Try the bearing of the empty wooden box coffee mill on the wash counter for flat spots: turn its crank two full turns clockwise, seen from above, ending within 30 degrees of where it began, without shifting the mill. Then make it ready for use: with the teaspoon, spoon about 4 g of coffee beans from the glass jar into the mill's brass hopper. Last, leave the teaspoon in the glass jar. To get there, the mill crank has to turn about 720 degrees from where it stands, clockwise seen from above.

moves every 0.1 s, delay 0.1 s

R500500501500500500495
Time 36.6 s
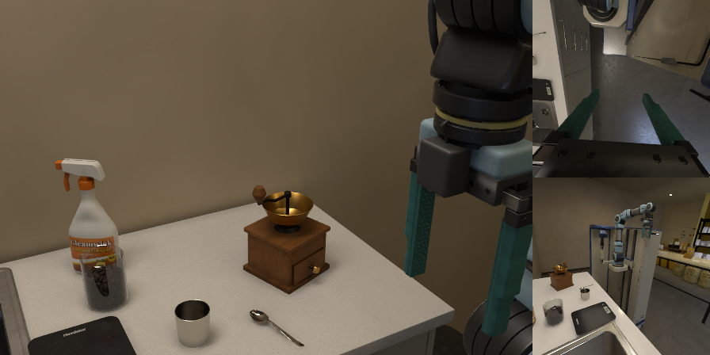C525 R539576353501600501548500412080e604536411

R494501504500499500500
R483504508500497500487
R472508513500496500500
R463510518500494500491
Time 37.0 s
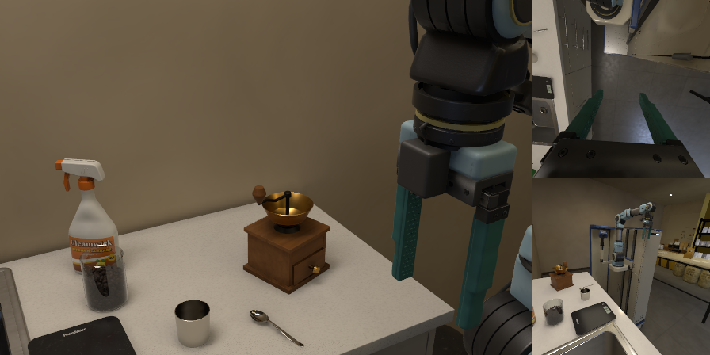C525 R534578356501600501550500414066e602535411

R460511523500493500500
R461511526500493500492
R461512530500493501500
R460512535500493501493
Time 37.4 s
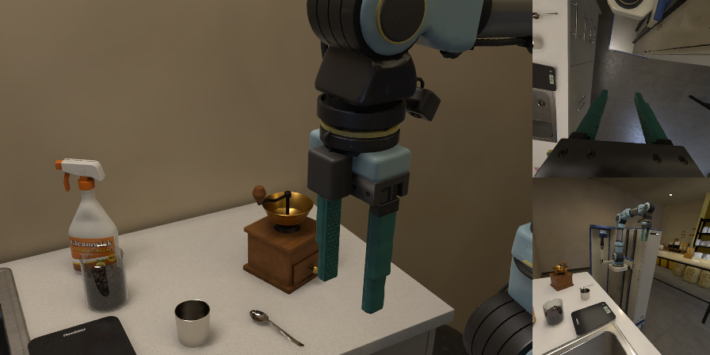C525 R518583365501600500559500419049e595535409

R463512538500493501500
R466511538500493501492
R470510538501492501500
R473510539501492500495
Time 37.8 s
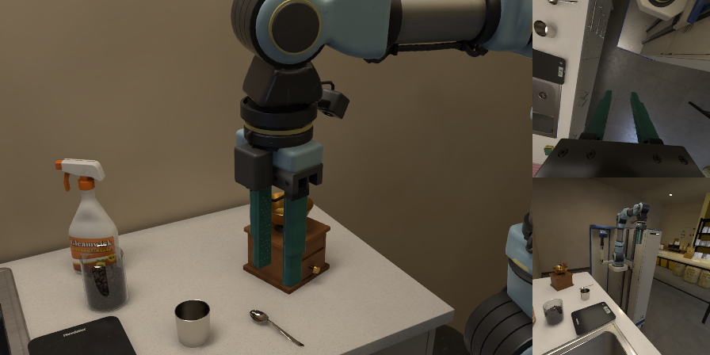C525 R502588381501600500567499426034e588534409

R476510542500493500500
R478511545500493501494
R480511548501493501500
R481511551501492500495
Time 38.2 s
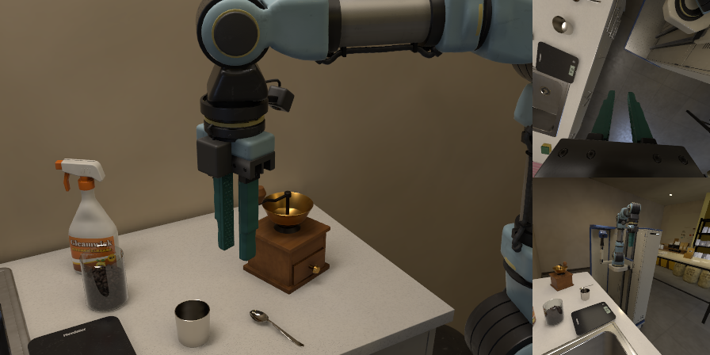C525 R492592397501600500574499433023e581534409

R483510552500492500500
R487511551500492501494
R490510550501493501500
R492510550501493500497
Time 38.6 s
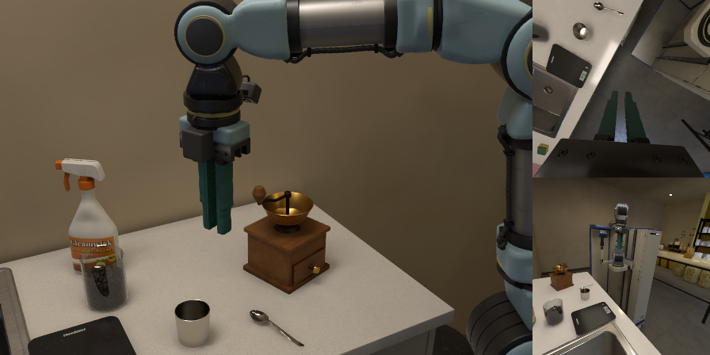C525 R485598422500600500582500443012e575535411

R495510550501492500500
R497510550500492500500
R500509550500492500500
R502510550501493500500
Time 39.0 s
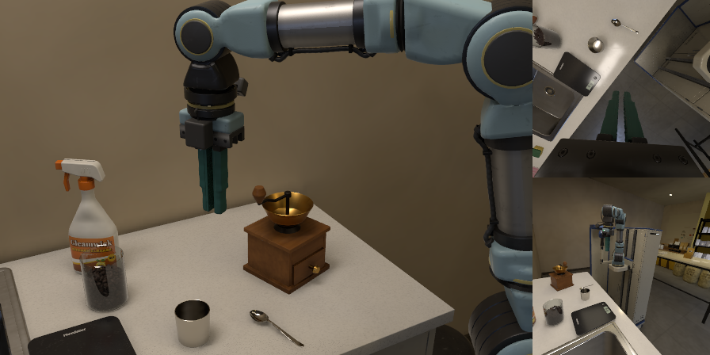C525 R482602444501600500588499453008e568536414

R505510552501493501500
R507510552501492501503
R509510553501492500503
R511511552500492500489
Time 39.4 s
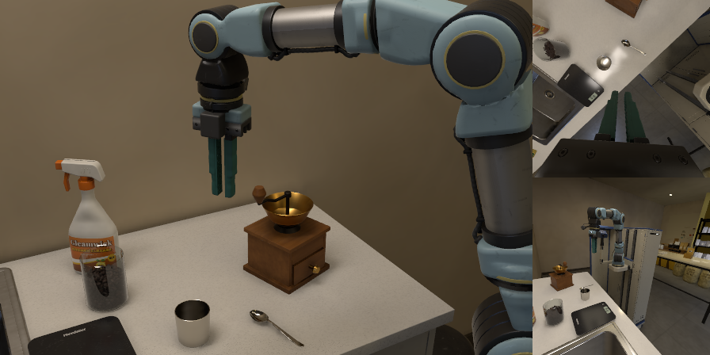C525 R484606463500600500593500462011e562538418

R513512550500493500500
R514512547501493500500
R514511544501493500500
R515512541500494500500
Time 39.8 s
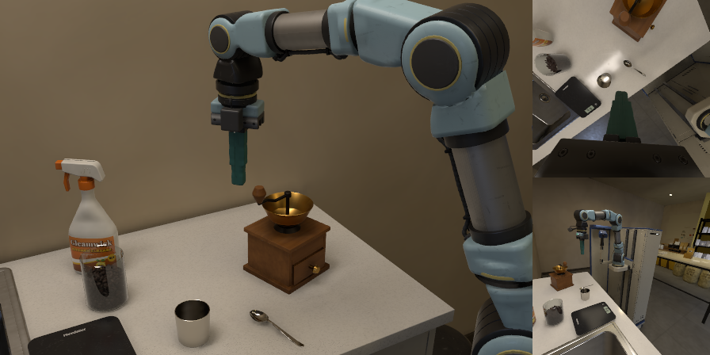C525 R490612487500600500597500474000e556540426

R516513537500495500500
R518513534501495500500
R520514533501495500500
R521515534500495500500
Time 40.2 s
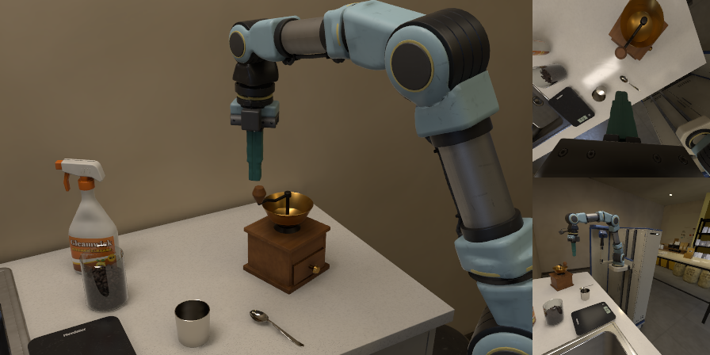C525 R497618503500600500598500482000e553543433

R519514530500495500500
R515511524501496500500
R509506515
hold
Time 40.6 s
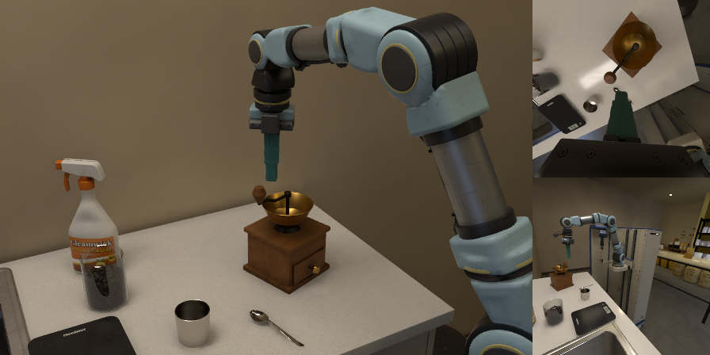C525 R503624514500600500599500488000e552545440

R501499501500500500500
hold
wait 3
R501499499
hold
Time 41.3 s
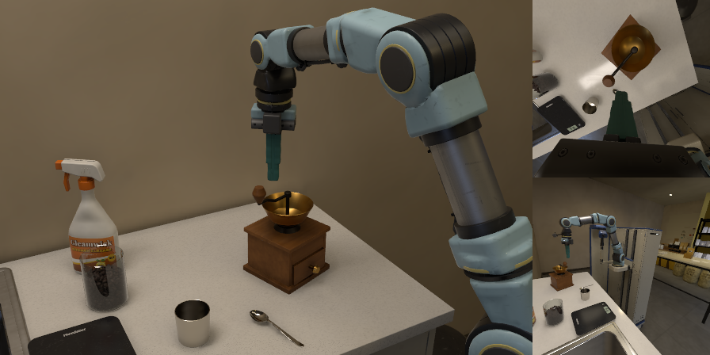C525 R504624516500600500599500489000e552546441

hold
R500501499
R500507499
R501515499
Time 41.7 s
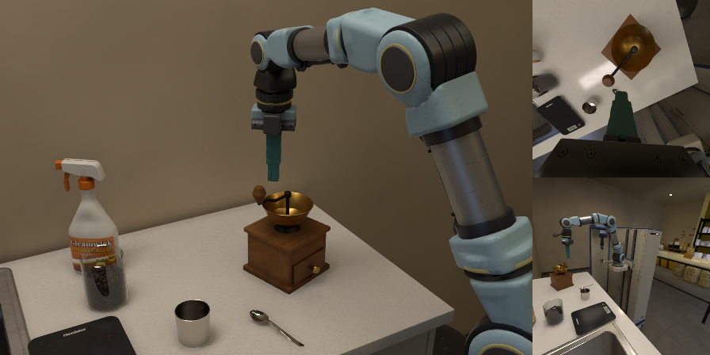C525 R504625516500600500599500489000e552546441

R502523499
R501526499
R500523499
R499517500
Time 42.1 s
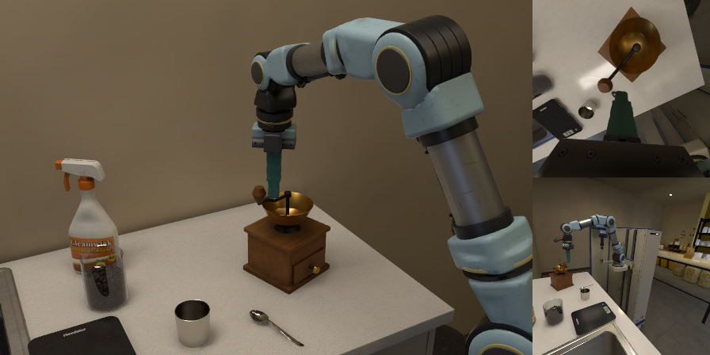C525 R505635515501600500599499489000e551546442

R493509503
R486503508
R478500515
R474499524e477520519
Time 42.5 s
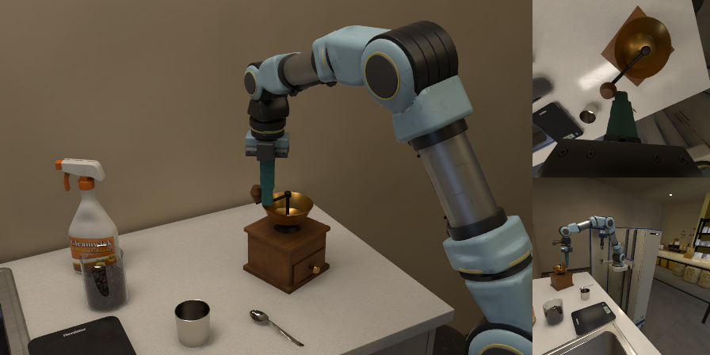C525 R501638517501600500599499489000e548549444

R475499536e475527528
R481499546e479533536
R494499551e487534540
R507500552e495533540
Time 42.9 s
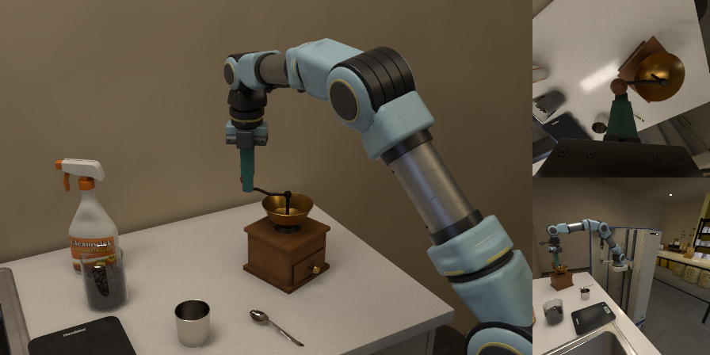C525 R491638532501600500599499488000e538560456

R521499549e504527536
R532499543e512520530
R543499532e518505518
R550499520e522492507
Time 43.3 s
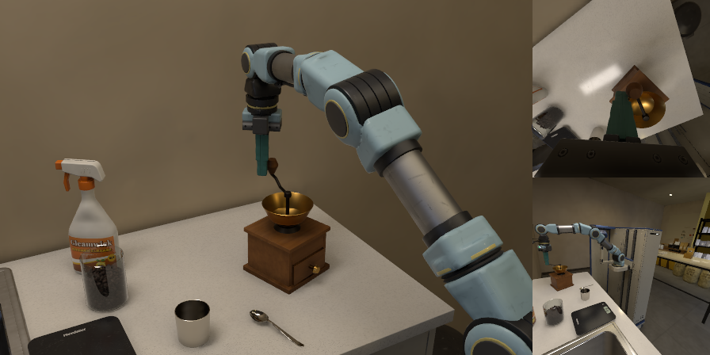C525 R501638555500600499599500488000e538572472

R553498506e524479494
R553499492e524472484
R549499478
R543499468
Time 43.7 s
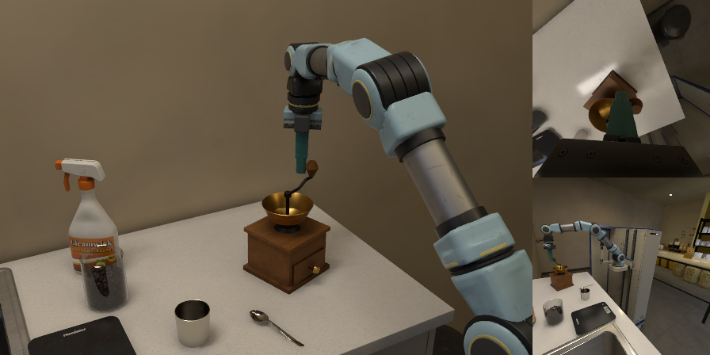C525 R520638556500600500599500488000e548565471

R531498458
R520499450
R506499447
R493499447
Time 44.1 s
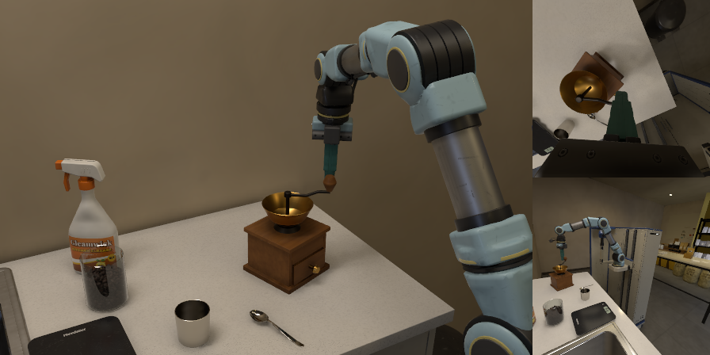C525 R535638537500600500599500489000e557550456

R479499451
R468500457
R457500469
R451499480
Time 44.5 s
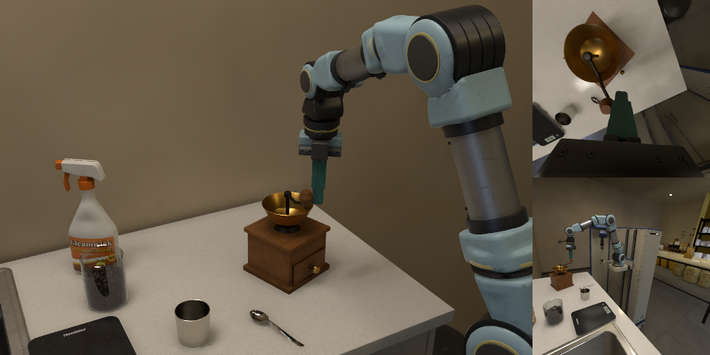C525 R527638519500600500599500489000e561543441

R447499494
R448499508
R452500522e466523522
R459500533500500501500e466528528
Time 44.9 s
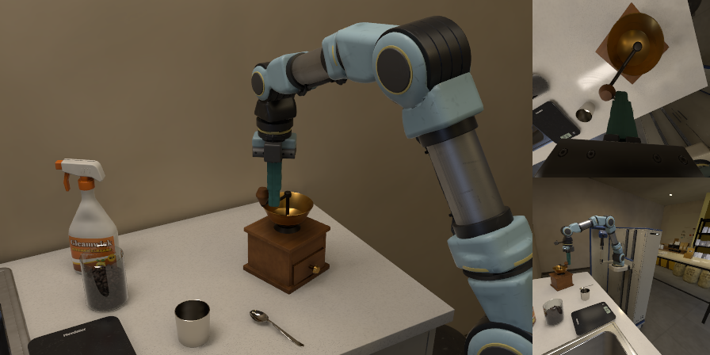C525 R502638517501600500599499489000e551547443

R470500542
R482499549
R496499553
R509499553
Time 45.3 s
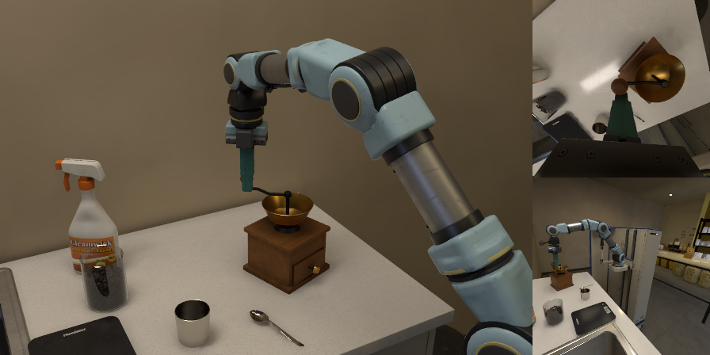C525 R491638535501600500599499489000e539560457

R523499548
R534499541
R544499530
R551499518
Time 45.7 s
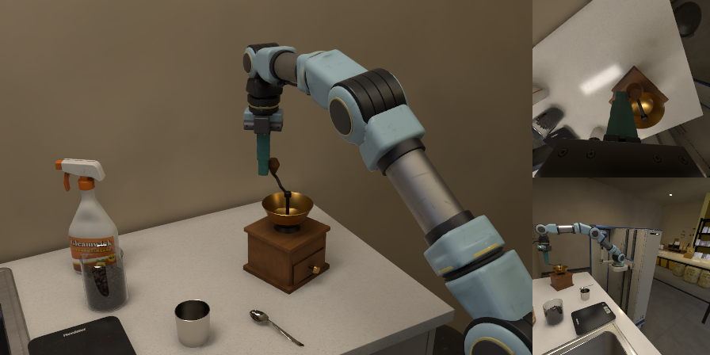C525 R499638553500600499599500488000e540572473

R554499504
R553499491
R547498476e520466472
R542498465
